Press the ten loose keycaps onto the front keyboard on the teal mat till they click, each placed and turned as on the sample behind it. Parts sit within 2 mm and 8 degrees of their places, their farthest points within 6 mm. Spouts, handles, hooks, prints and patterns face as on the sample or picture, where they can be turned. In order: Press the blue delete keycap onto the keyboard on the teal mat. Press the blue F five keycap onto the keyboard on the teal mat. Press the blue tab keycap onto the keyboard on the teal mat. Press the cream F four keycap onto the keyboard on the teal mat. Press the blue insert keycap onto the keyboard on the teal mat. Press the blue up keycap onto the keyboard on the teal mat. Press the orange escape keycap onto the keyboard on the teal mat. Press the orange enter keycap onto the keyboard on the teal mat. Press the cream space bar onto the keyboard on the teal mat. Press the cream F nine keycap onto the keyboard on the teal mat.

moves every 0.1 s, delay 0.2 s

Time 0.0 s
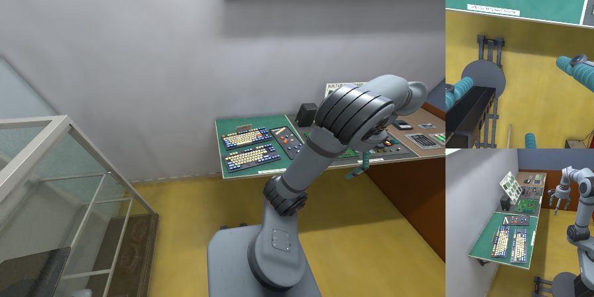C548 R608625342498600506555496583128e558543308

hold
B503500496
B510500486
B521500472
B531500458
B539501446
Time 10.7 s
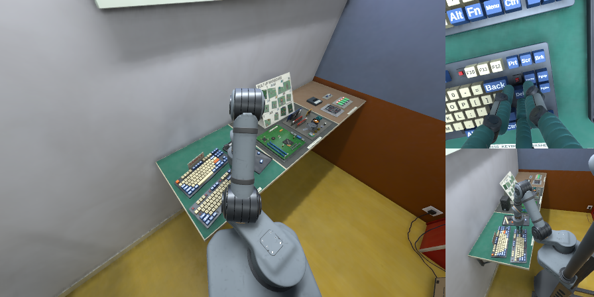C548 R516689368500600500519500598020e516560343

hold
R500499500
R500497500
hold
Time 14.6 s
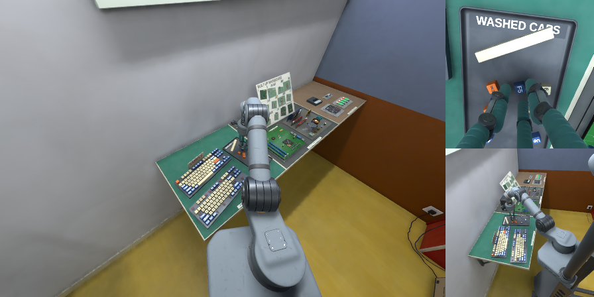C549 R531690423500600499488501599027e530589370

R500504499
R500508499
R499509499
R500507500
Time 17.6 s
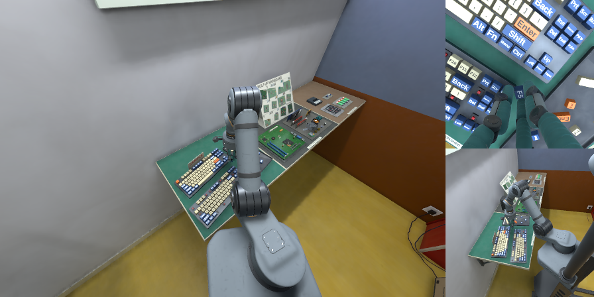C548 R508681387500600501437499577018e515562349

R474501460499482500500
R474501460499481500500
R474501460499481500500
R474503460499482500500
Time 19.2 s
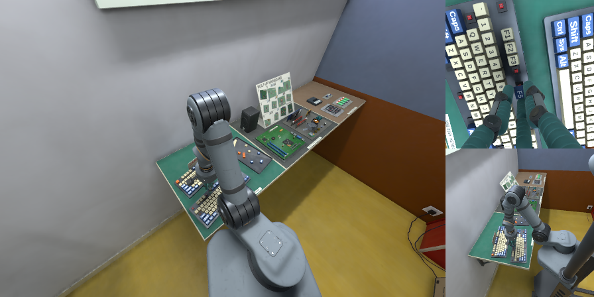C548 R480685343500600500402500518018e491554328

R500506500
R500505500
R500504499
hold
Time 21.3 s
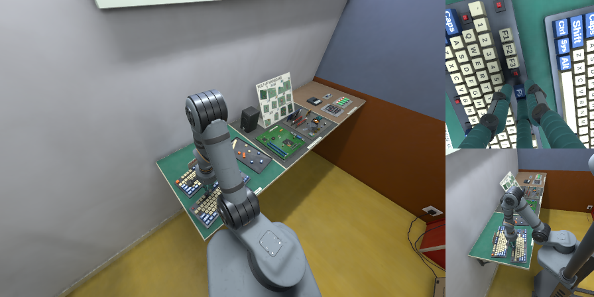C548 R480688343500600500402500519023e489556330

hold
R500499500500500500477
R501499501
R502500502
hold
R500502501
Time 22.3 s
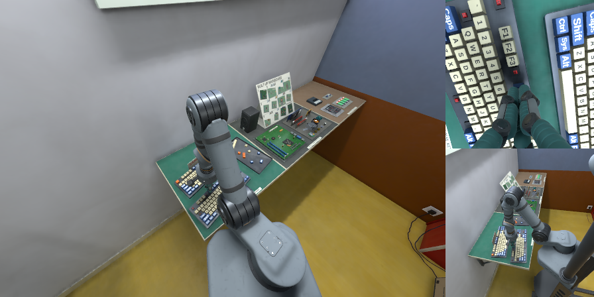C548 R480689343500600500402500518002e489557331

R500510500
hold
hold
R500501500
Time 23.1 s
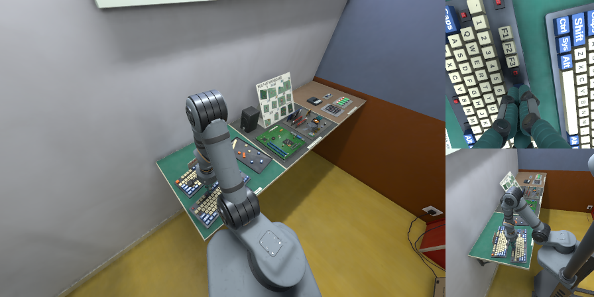C549 R481688343500600500402500518002e490556330

R531487520500502500500
R538493526500503500500
R543498528500503500500
R545500529500502500500
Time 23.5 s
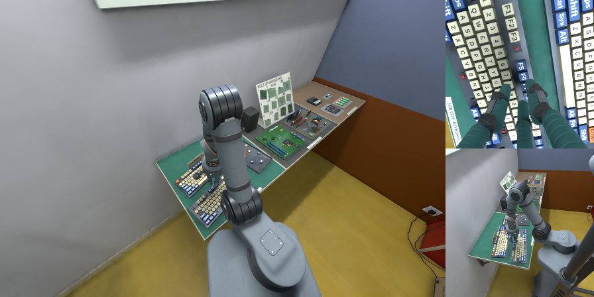C548 R489681349500600500402500520031e500552329

R546500529500502499500
R546500530500503499500
R545500529500503500500
R545500529501503500500
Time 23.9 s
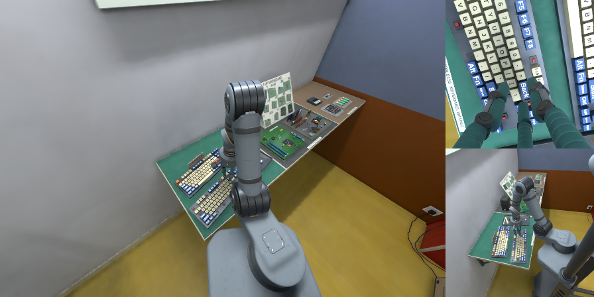C549 R509680362500600500403500524032e514553337

R545501529501502499500
R544503529500502499500
R545507530500503499500
R546510530501503500500
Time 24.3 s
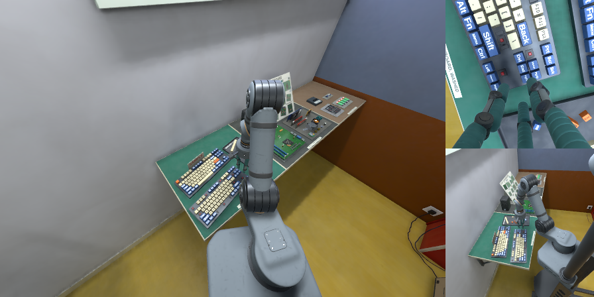C548 R528680375499600500404499528032e529555344

R545511529501502500500
R541512526501502499500
R534513523501502499500
R524511517501502499500
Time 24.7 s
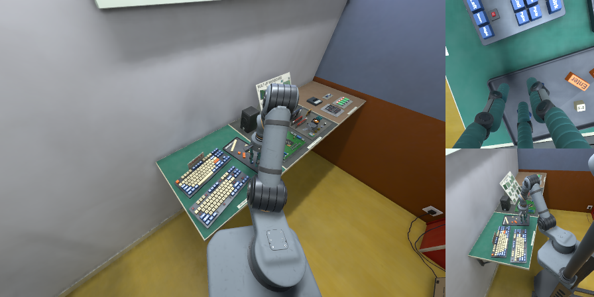C549 R548684389499600499405499531032e543563353

R515507511
R507503505
hold
hold
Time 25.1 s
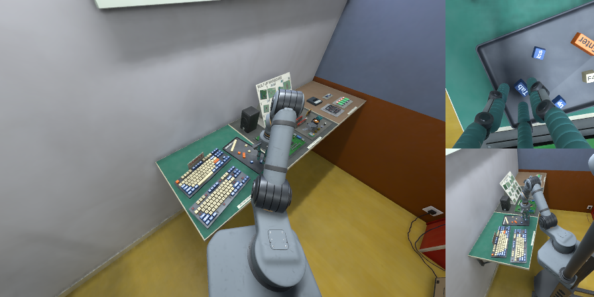C549 R560689396500600499406500534032e551570358

hold
R500504501
R500508501
R500509501500501500500
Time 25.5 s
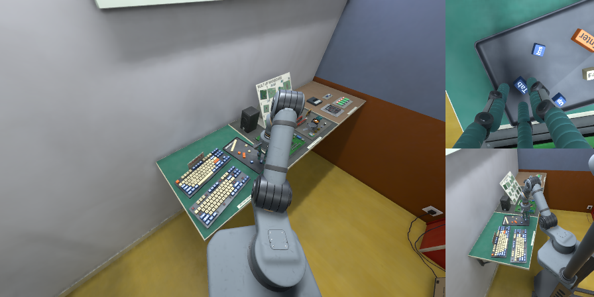C548 R560689397500600500406500534032e552570359

R500508501
hold
R500501500
hold
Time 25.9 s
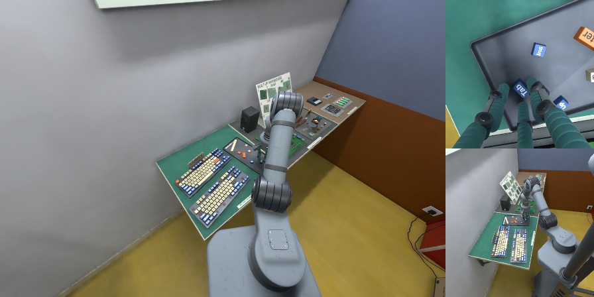C549 R560693397500600500406500535032e552572360

R500501500500500500487
hold
hold
hold
hold
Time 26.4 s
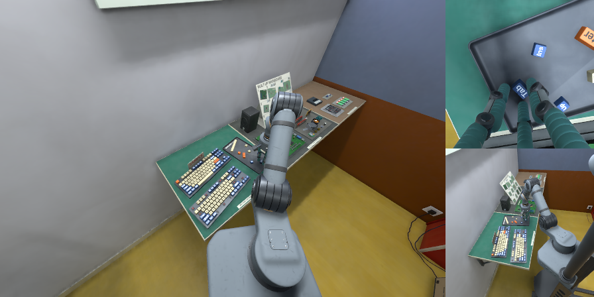C548 R560693397500600500406500535027e552573361

hold
hold
hold
R500494500
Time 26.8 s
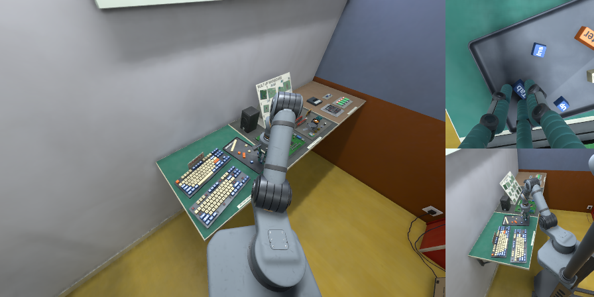C548 R560693397500600500406500535023e552573361

R499487499500499500500
R496483495500496500500
R491481491500492500500
R482483484499485500500
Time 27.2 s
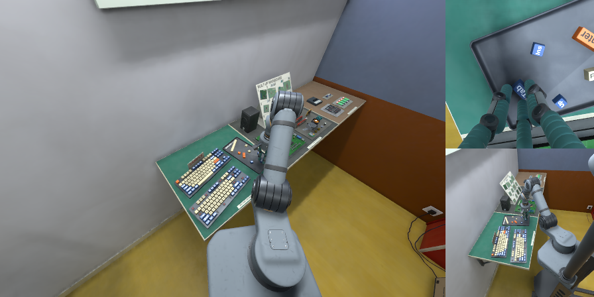C549 R560691397500600500406500534023e552571359

R474487477499478500500
R468490472499472500500
R464492468499469500500
R462496466499467501500
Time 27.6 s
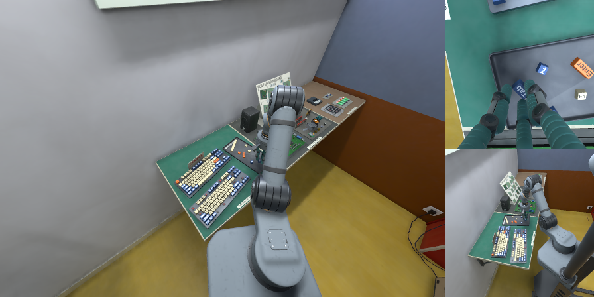C549 R553683390500600501401500513023e546563353

R462499465499467501500
R463500466499467500500
R463500467499468500500
R462501466499467501500
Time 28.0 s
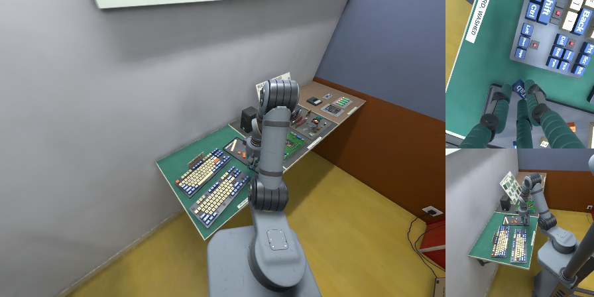C548 R537681376500600501407500463023e536555345

R464501468499469501500
R473500476499477500500
R483500485499485500500
R488500489499489501500e498499496
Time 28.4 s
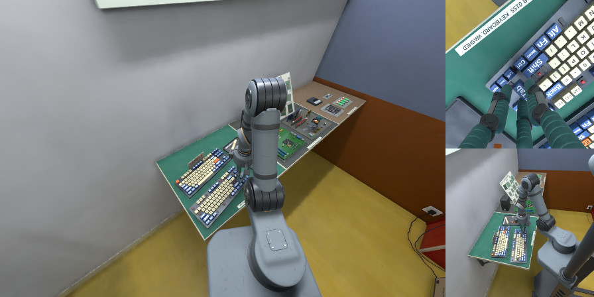C548 R521681361500600501435500424023e525552339

R488500490500489501500e503500495
R489500488500489501500e502500493
R486500485499488501500e498500492
R476500479499480500500e492500487
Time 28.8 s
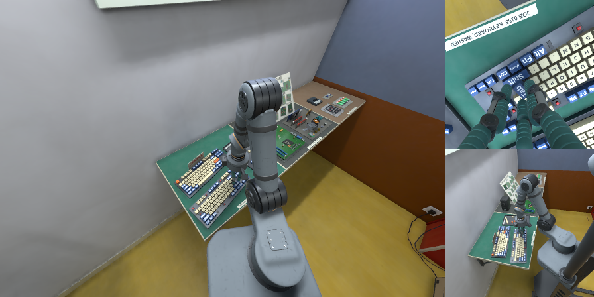C549 R514681355500600500453501412023e522551335

R468500472500472500500e484500482
R464500467500468501500e481500479
R462500466499467501500e481501479
R462500466499467500500e482504478
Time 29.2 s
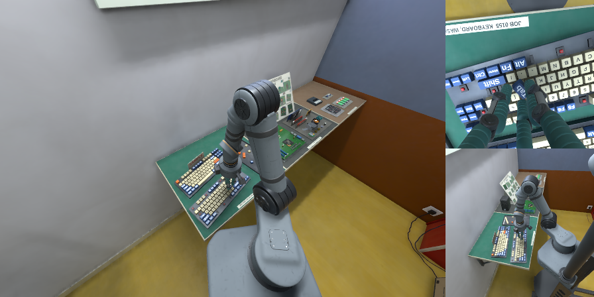C549 R504681346501600500481501402023e518551330

R462501467499467500500e483505478
R462502466499467501500e483508479
R462504467499468501500e479508481
R465506469499470501500e475509484
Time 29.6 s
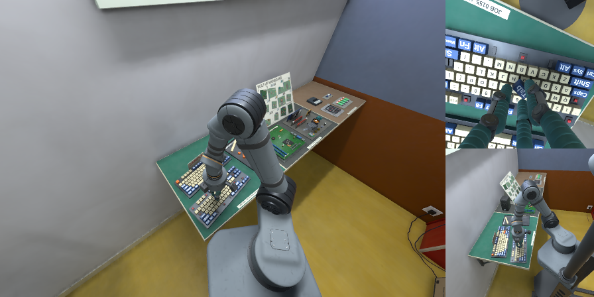C548 R488681331501600501531501405023e509552320

R469507474499474500500e476507486
R477506481499481500500
R486505489499488501500
R494503495
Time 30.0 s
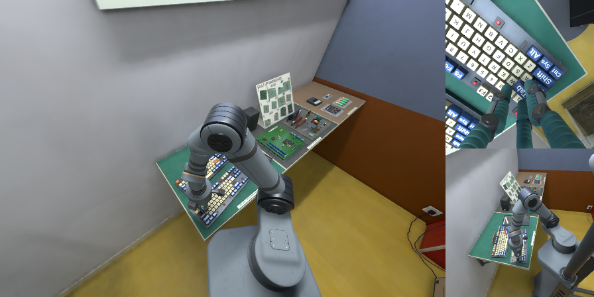C548 R473684317501600501569500428023e499556312

hold
R500499500500500500500
hold
hold
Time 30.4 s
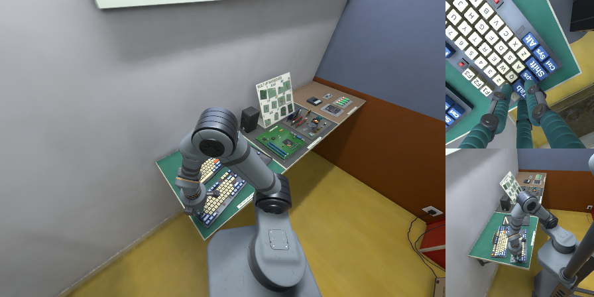C548 R469685314500600500577500436023e495557310

R499503501
R499506500
R498507500
R499507500
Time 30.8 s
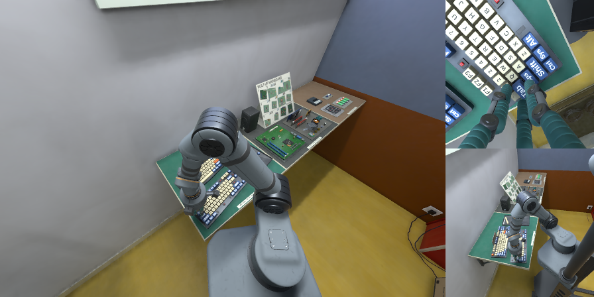C548 R469685314500600500577500436023e495557310

R500505500
R500504500
hold
hold
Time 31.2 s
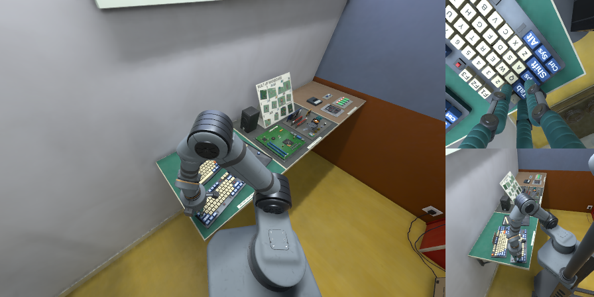C548 R469688314500600500577500436023e493559310

R500501500500500500510
R500501500500500500505
hold
hold
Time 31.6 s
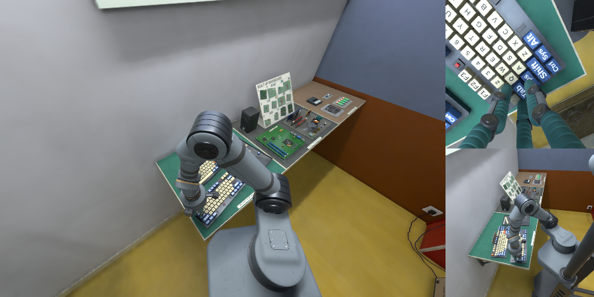C548 R469689314500600500577500436023e492559311

R500501500
R500499500
R500497500
hold
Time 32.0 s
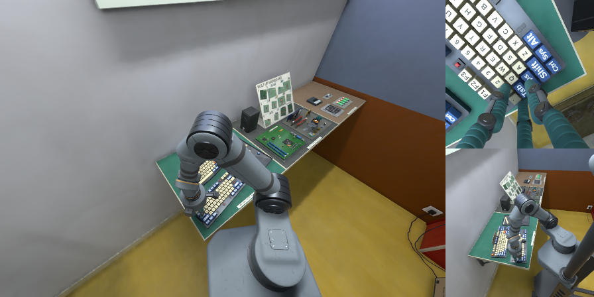C548 R469689314500600500577500436028e492559311

hold
hold
R502500499500500500472
R503500497
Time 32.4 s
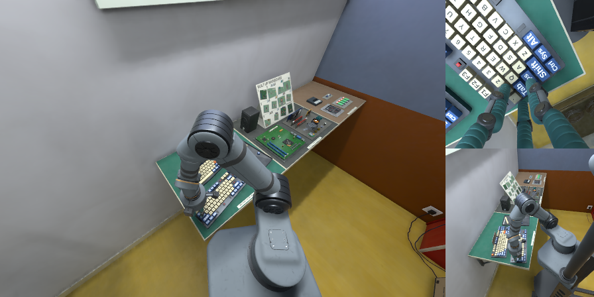C548 R469688314500600500577500436028e493559310

hold
hold
R500504500
R500508500
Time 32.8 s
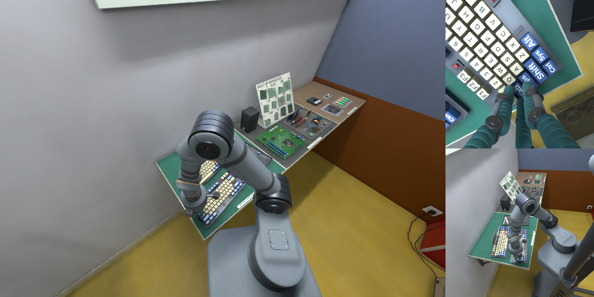C548 R470688313500600500577500436011e493559310

R500510500
R500510500
R500510500
hold
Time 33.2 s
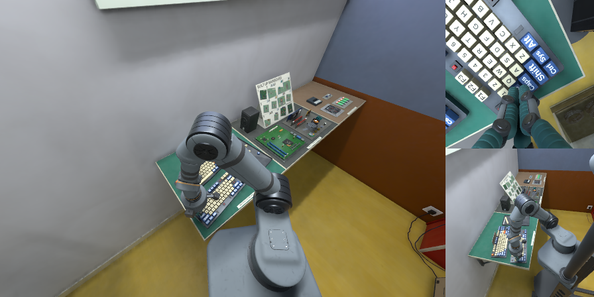C548 R469689313500600500577500436002e492560310

hold
R500502500
R501494501500500500521
R503486505
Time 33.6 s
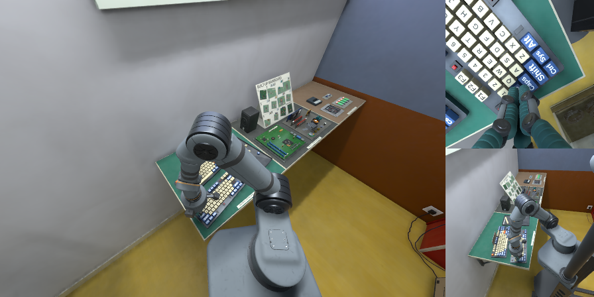C548 R469689313500600500577500436002e492560310

R508482510
R515484519500501500500
R520488529
R526493537500502500500
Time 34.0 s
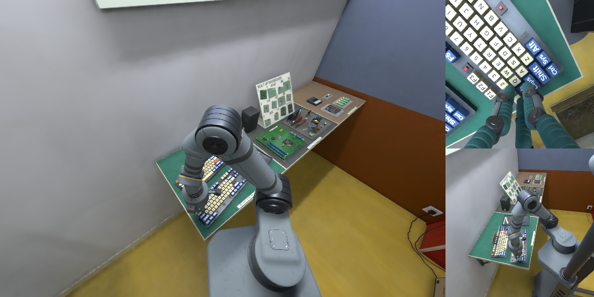C548 R472683316500600500577500436019e497556311

R529498541
R530500542500502499500
R530501542501502499500
R529501543501502500500
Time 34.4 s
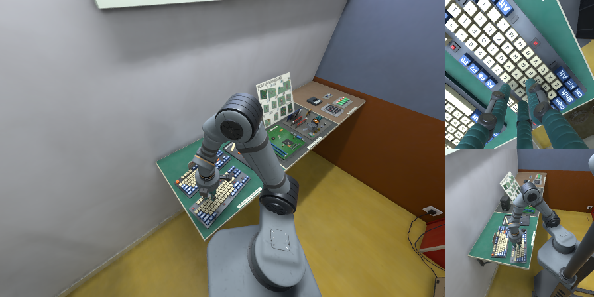C548 R483681333499600499575500434027e508554319

R529500543
R530500543501502499500
R530500543501502499500
R529500543
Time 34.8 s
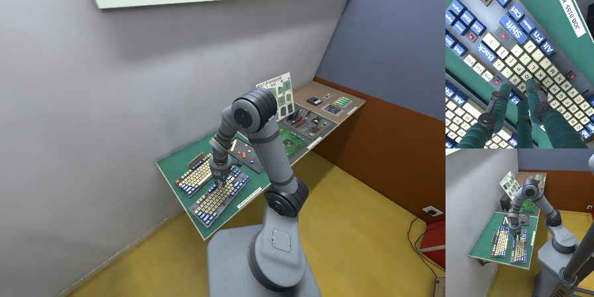C548 R496681352499600499573500432027e518555330

R529500543501502500500
R530500543
R530500543501502499500
R530500543501502499500
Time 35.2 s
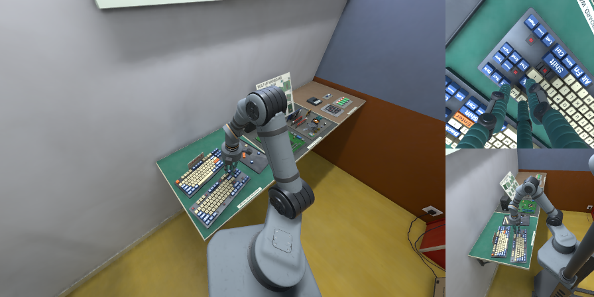C548 R509681371499600499571500430027e528558340

R529500544501502499500
R530503544501502500500
R530506543501502500500
R530509543
